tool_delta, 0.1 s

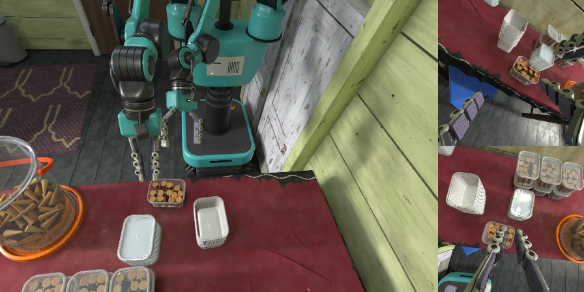R -143 489 284, 3 90 -43, -100 0 -7, 19. L -77 549 422, 4 70 -72, -67 -51 -53, 116. Camera 658, 5 79 61, 100 -7 0

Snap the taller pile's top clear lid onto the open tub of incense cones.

R541491547500512501501 L473522548488513552500
